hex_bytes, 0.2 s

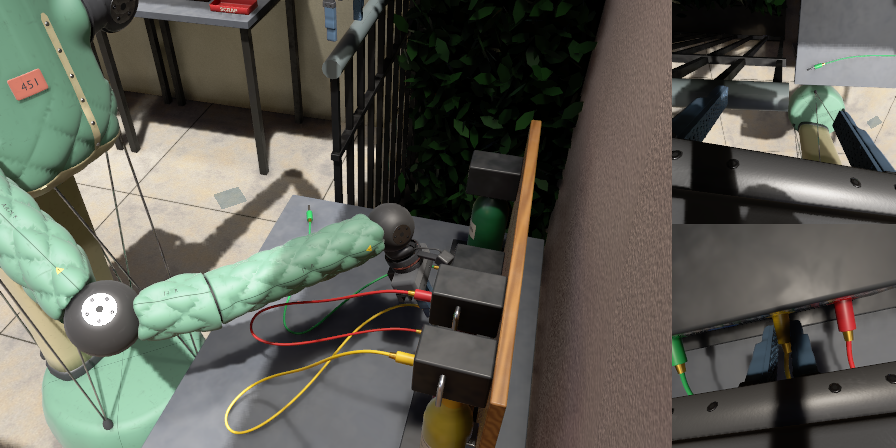R 160 910 786, 41 90 -13, -31 0 -95, 14. L 4 531 1265, 0 100 0, -48 0 -88, 110. Base. Camera 993, -2 66 75, 100 3 0

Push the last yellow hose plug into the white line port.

8067FC7E97F3806805B9C7E68097F1800800800000800800800
